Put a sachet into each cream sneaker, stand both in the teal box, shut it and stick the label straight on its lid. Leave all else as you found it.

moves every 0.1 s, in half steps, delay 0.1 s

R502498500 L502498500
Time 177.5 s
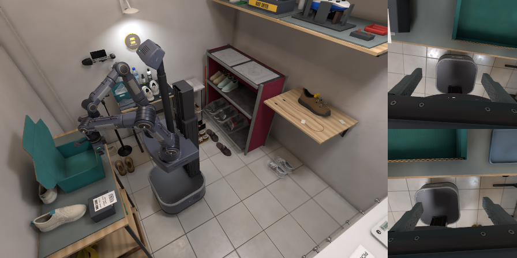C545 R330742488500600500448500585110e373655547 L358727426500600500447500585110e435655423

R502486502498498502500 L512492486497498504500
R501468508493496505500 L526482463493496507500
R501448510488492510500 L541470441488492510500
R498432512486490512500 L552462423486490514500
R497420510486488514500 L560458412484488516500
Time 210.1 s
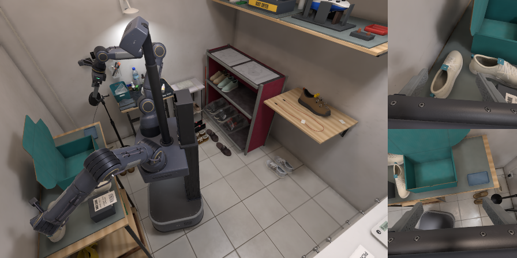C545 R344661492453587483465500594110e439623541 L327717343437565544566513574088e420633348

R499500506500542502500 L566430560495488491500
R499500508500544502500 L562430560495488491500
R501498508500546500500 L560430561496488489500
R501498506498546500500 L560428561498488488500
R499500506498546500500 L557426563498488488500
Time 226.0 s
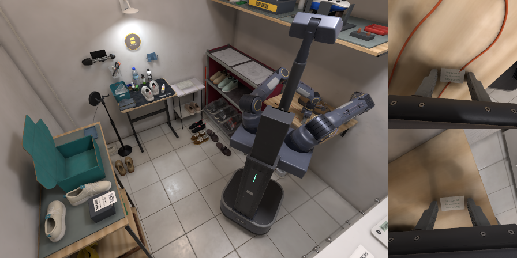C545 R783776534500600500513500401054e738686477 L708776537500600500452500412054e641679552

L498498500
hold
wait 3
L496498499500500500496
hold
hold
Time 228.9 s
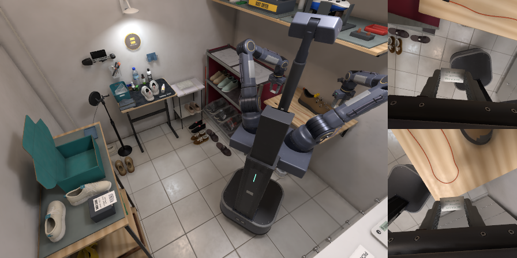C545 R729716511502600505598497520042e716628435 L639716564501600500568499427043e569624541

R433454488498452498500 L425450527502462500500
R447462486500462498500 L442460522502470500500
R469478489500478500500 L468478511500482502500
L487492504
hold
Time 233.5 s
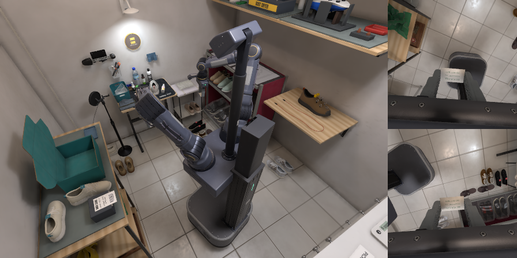C545 R503707542496600504467495594042e580624522 L426707464500600500568500573043e452620398

B498510523
B499506515
B499503508
B502500505
B507499509
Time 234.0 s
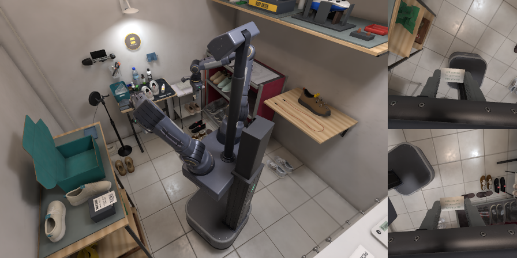C545 R494707536496600503461495592042e570624521 L422707454500600500563500577043e453620387

B514498518
B520497529
B526496538
B532495546
B537495553
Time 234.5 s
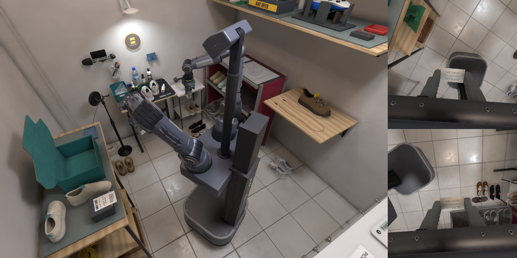C545 R475707540495600503451495587042e552624533 L413707450500600500555500584043e450620387

B543495561
B547494567
B552494573
B553494576
B556494580
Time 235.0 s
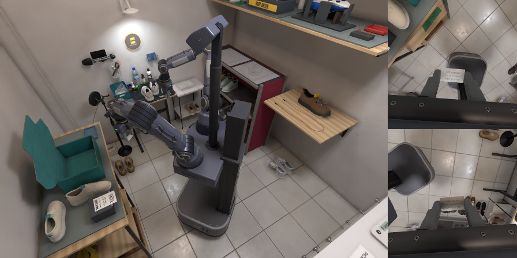C545 R432707540495600502431495572042e509624552 L393707437500600500532500595043e445620385

B559494584
B561494586
B559494584
B559494585
B558494583
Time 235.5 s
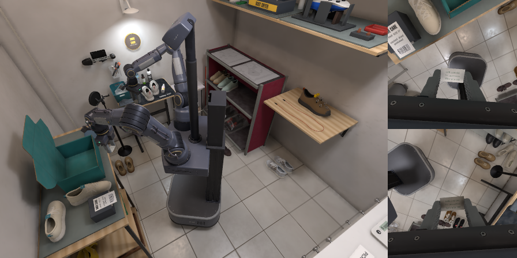C545 R380707524495600500412495548042e449624559 L375707415500600500502500600043e440620381

B556494579
B553494575
B550494571
B547495568
B543495561
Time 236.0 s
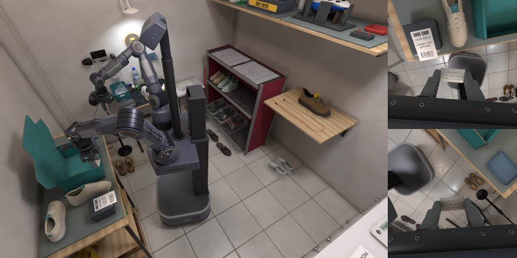C545 R341707498495600499403495522042e398624551 L365707391500600500475500597043e437620377

B538495554
B531495544
B525496536
B519497527
B513498518
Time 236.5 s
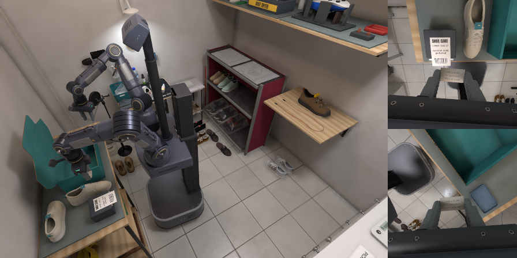C545 R322707480495600498400495508042e373624541 L362707378500600500461500592043e436620374

B506499510
hold
hold
hold
hold
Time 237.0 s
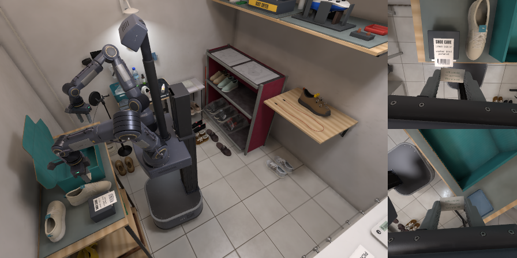C545 R320707477495600498400495505042e367624538 L362707375500600500459500591043e436620373

hold
hold
hold
R502508472500494500500 L485508490
R503520442500490500500 L469520477500498500500
R503530413500484500500 L452530467
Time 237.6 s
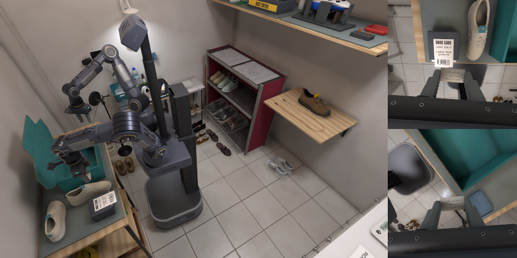C545 R320707475495600497400495504042e365625538 L361707375500600499459500591043e434621372

R503534399500482502500 L447532462500496500500
R506536394500480502500 L443534459
R506536394500480502500 L441536459500496502500
R506536394500482502500e429548417 L439536459
R504536393500482502500 L439536459500496502500
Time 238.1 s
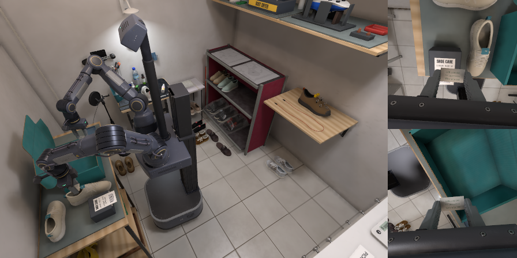C545 R320717446495600498401495486042e340637518 L345718363500600500456500590043e416631362

R504536391500480502500 L440538457
R504536393500480502500 L440536457500496502500
R505536396500480502500 L439536459
R506536392500480502500 L437536458498496500500e438562483
R504536393500480502500 L437538458498496500500
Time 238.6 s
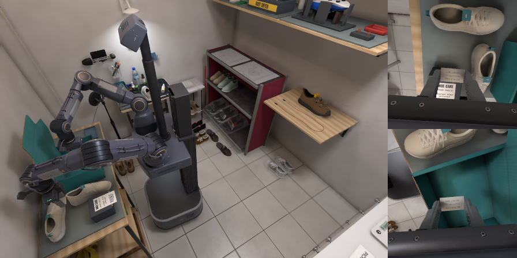C545 R321727420495600498405494470042e332647497 L330727353500600500453499588043e404641358

R503534395498480502500e494560402 L440536457500496502500
R504536393498480502500 L441534461500496502500
R503534397500482502500 L445532464
R503530410500484502500 L450528468
R503524428498486502500 L460524472500498500500
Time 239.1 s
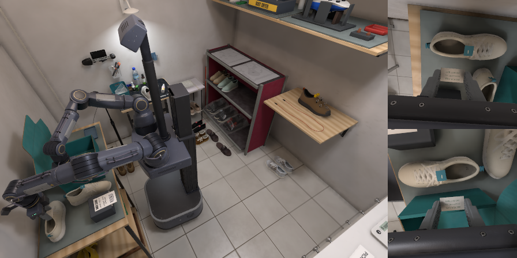C545 R322737390494600497412494453042e334664466 L312737341500600500450500587043e386661357

R500512462498492502500 L478512487
hold
L502496502498500502500
hold
hold
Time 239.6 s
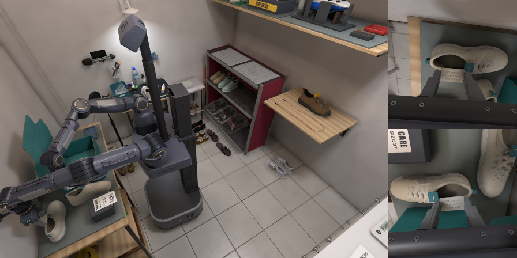C545 R322740382493600496415493449042e336667461 L308740338500600500450500586043e383665358

hold
hold
L501496504
R499498504 L501496506
hold
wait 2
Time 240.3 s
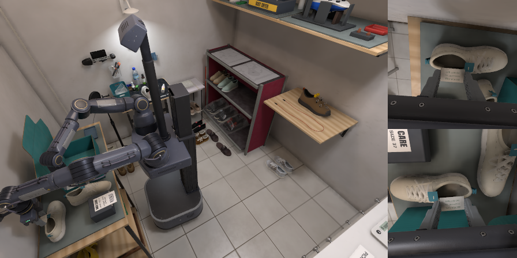C545 R322740382494600496415493449042e336667461 L308740338500600500450500586043e383665358

R500520502 L502518500500502500500
R500540502 L503540496500504500500
R498556502 L503556494500506500500
R498556500e491538493 L503556494
R498554502 L502552498500504500500
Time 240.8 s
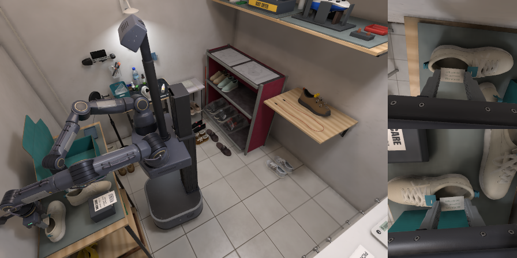C545 R321747382494600496415493449042e335670460 L308747337500600500452500588043e382668357

R498542502 L500542500
R498536502 L502536502
R500536502500500500519 L502532502500500500519
R497526504 L502522502500500500500
R500506502
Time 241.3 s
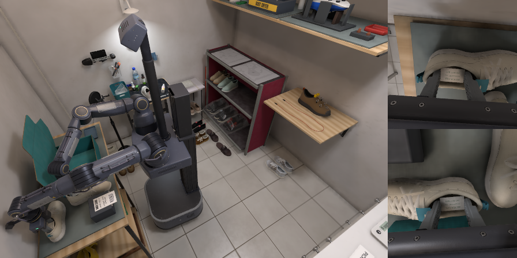C545 R321760382494600496415493448042e334678459 L308759336500600501454499589043e380675356

hold
hold
hold
L502500502
R502498500500502500500
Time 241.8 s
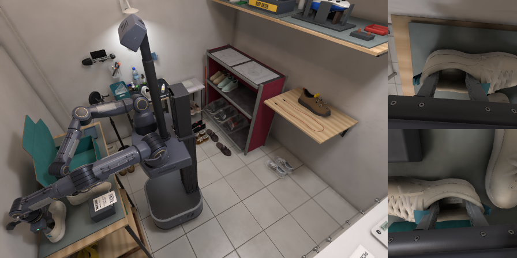C545 R321760382494600497415493448050e334678459 L308759336499600501453499588050e380675356

hold
hold
hold
hold
hold
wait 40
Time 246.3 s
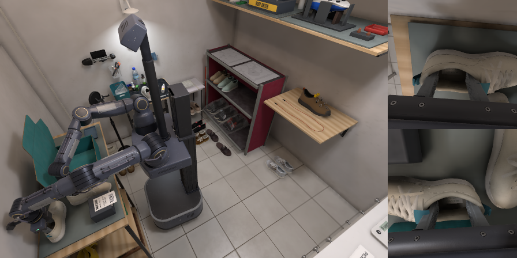C545 R321760382494600497414493449050e334678458 L308759336499600501453498588050e380675356

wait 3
R502492502
R503470505500502500500
R505442507498508500500
R510416514496518501500
R513400522496528501500e502438531
R515394533496538499500e502434541
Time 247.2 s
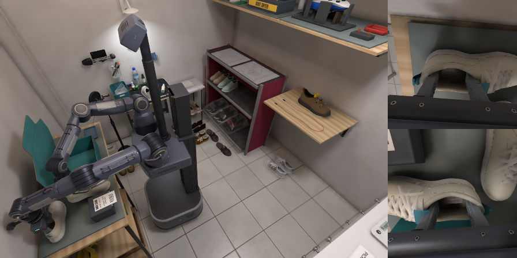C545 R322747383493600495410491457050e334667463 L308759336499600501454498589050e380675356

R512400542494546499500e503434547
R506404553492554497500e501432559
R496414568493560495500e500436569
R482436582495560493500e497448576
R470456591495558493500e496460580
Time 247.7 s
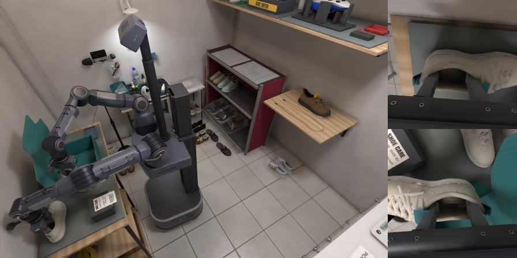C545 R323723396492599493400492502050e335650480 L308759336499600501453498588050e380675356

R465476600497556492500
R462486606501556492500
R466496606503552492500
R468502606505550495500
R472506609505550497500e510482570
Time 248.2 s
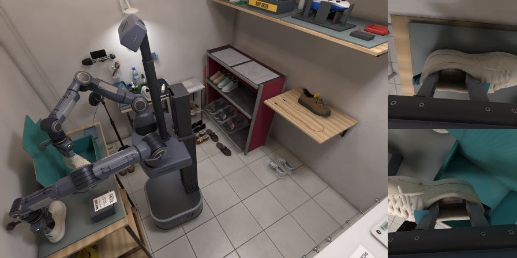C545 R314719422495600496413498550050e336641500 L308759336499600501453498588050e380675356

R476506608507548497500
R478508610507550497500
R480508606508548499500
R484506593506540501500
R491504573506532501500
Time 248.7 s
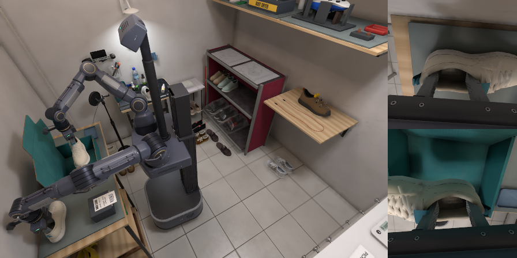C545 R307722450496600504443494582050e342636516 L308759336499600501453499588050e380675356

R496502540504518501500
R500500514
R502498502
hold
hold
hold
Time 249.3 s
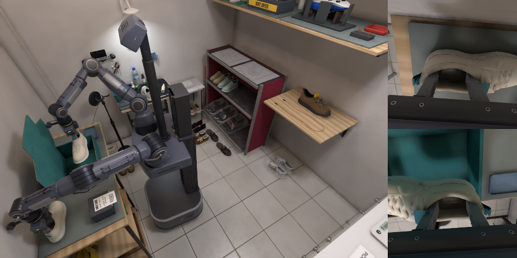C545 R306722457496600507452492588050e343635517 L308759336499600501453499588050e380675356

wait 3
R502522500
R502550498e474524496
R502578498498498500500
R502592498498498500500 L504496503
R502598500500498500500 L508478503498504500500
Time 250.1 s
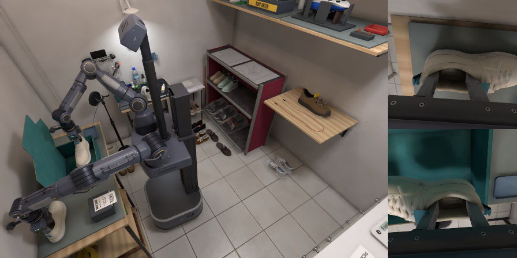C545 R306737457496600506452493587050e337641515 L308759336499600501453499588050e380675356

R502590498500496500500 L514452502500508502500
R504576501 L528430504501518506500e539448482
R504558501 L541424510505526509500e561440473
R504544501 L551426522509530509500
R502538500498500500490 L554428532511530510500
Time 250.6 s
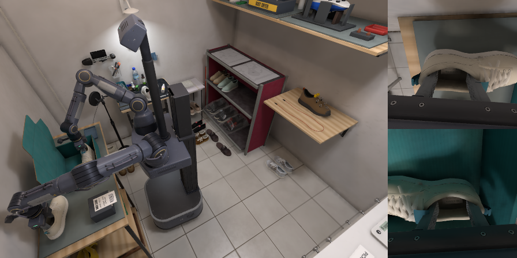C545 R306757456496600507450492586051e330649510 L316744339495600504469494595053e393661351

R502522500498500500490 L552432546511524508500
R502506502498500500490 L546438555511516506500
L541442567512508502500
R502500502502500500490 L534444574512500500500
L524446582510494498500
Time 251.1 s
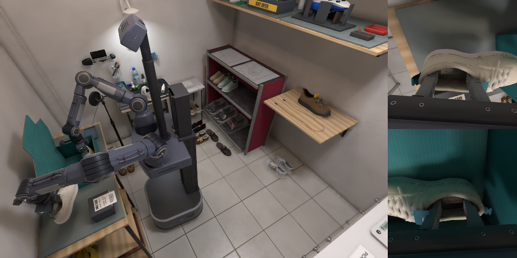C545 R306759456497600506450493586040e329651510 L326730351492599514482485597053e405649351

R502494500e497504504 L513452587509490495500
R502472500 L503458591507486493500
R502444498 L494464592505484493500
R505420497498498500500 L487472589503484492500e470490526
R506406499498490500500 L479478590501484492500e461498529
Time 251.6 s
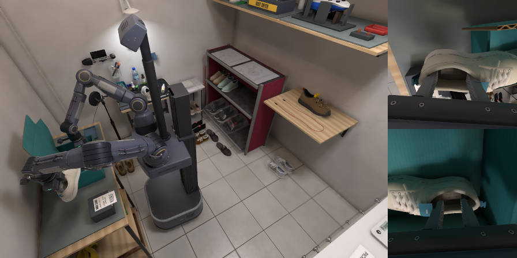C545 R307749456497600506450493586030e333646512 L327719376495598518469481593053e405639359

R502400516498472498500 L469486586497486493500e453502533
R495398532499452496500 L463492588495488495500
R487404545499438494500 L459496587495488495500
R483420550499432494500 L458500581492490497500
R476432553499430496500e523494550 L452504576490492499500
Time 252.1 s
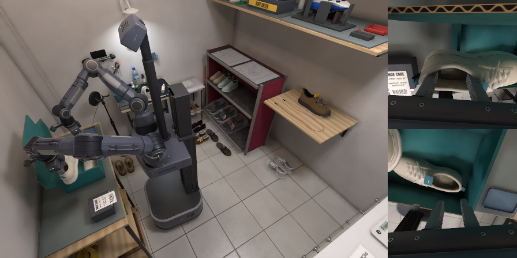C545 R305727462498600504422496563030e341638522 L318718396499599514458487590053e394640367

R473436557499428496500e519498549 L448508577490492499500
R471444558499428496500e516502543 L449512569490494499500
R467448558498428498500e515502537 L448514565490496501500
R465452560498428498500e511506534 L453514556490498501500
R465454560500430500500e506510529 L463510543492498501500
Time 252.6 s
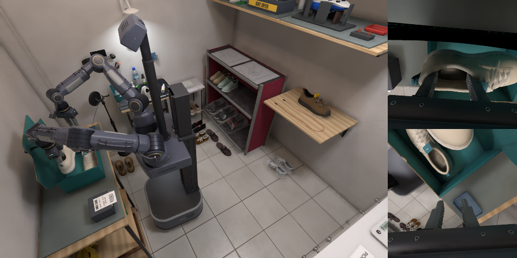C545 R297712477500600501400500503030e347637534 L304721415500600503453497588053e378645383

R470462552500438500500 L480504523
R476470541500450500500
R487482522500470500500 L502496498500500502500
hold
L504498501500500500500
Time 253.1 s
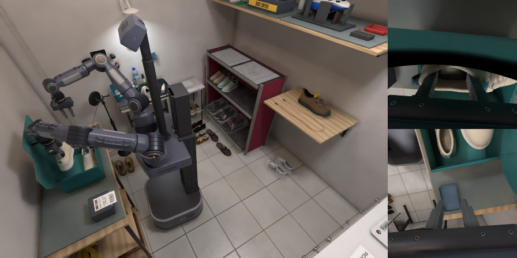C545 R290704488500600500408500462030e348638540 L300722419500600500452500588053e372649390

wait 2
L502496498
hold
R505498497
hold
R505498497
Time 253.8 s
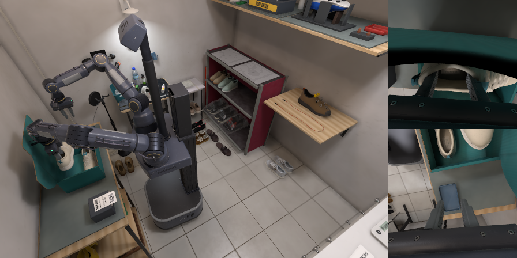C545 R290704488500600500408500462030e348638540 L300722419500600500452500588053e372649391

hold
hold
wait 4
L502522498
L502550498
L502578498500498500500
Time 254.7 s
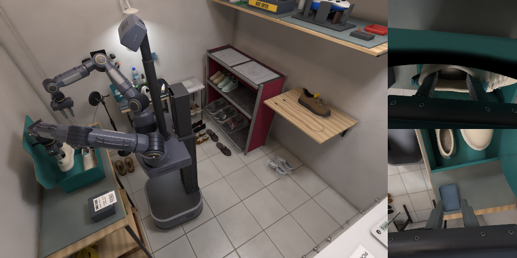C545 R290704487500600500408500462030e348638540 L300725419500600500453500588053e372649391

L500590498
L502598500502498500500e475548492
L502592500
L502574500
L502560498500498500500
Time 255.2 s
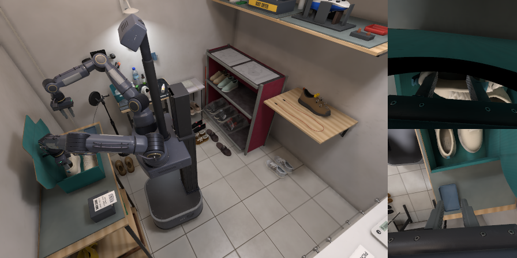C545 R290704487500600500408500462030e348638540 L300749419500600500451500587053e367659389

L502544498
L502538500500500502490
L502522500502500502490
L504512501502500500490
hold
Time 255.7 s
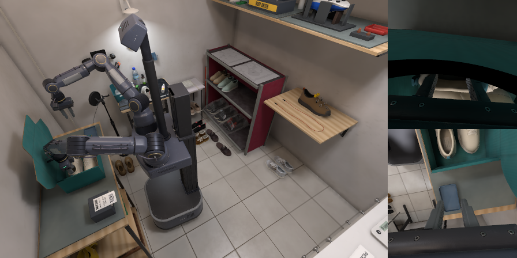C545 R290704487500600500408500462030e348638540 L300758419499600501450498587046e364664389

L502500502498500500488
hold
hold
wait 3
L502492498
L502470498
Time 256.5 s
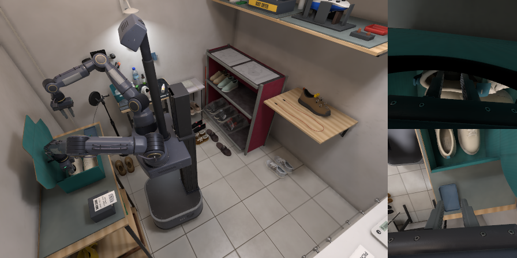C545 R290704487500600500408500462030e348638540 L300759419500600500450500587031e364665390

L502442498
L504416499500504502500
L509404493502508502500e527458484
L521404479509526505500
L534410461515544508500
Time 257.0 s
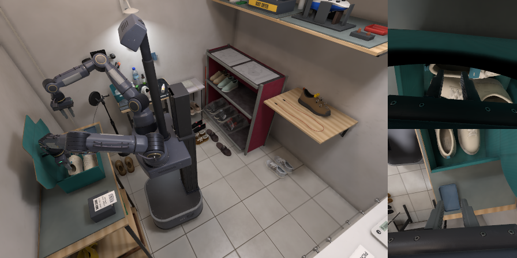C545 R290705488500600500408500462030e348638540 L301741418498600501454498589031e371654386

L544418448518554513500
L551432443516558514500
L553442439515560518500
L556448435515560520500
L559454430513558520500e587496420
